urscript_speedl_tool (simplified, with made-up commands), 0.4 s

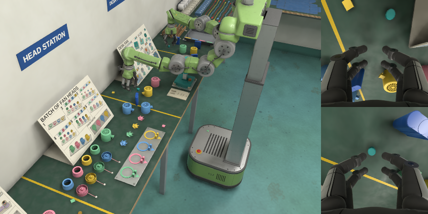R 112 1151 2225, 0 100 0, 99 0 13, 31, tips 19 -24 147, 18 23 147, -18 23 147, -18 -23 147. L -173 1142 1571, 0 100 0, 52 0 85, 30, tips 18 23 146, 18 -23 147, -18 -23 147, -18 23 146. Base. Camera 1197, 2 64 77, 100 -3 0

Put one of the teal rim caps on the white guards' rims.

right: speedl(in_tool([-0.001, -0.004, 0.017, 0.00, 0.00, 0.00]), a=5)
right: rq_move(192)
right: set_thumb([0.000, 0.000, 0.000])
right: set_index([0.000, 0.000, 0.000])
right: set_middle([0.000, 0.000, 0.000])
right: set_ring([0.000, 0.000, 0.000])
left: speedl(in_tool([0.000, 0.000, 0.000, 0.00, 0.00, 0.00]), a=5)
left: rq_move(193)
left: set_thumb([0.000, 0.000, 0.000])
left: set_index([0.000, 0.000, 0.000])
left: set_middle([0.000, 0.000, 0.000])
left: set_ring([0.000, 0.000, 0.000])
set_base([0.000, 0.000, 0.000])
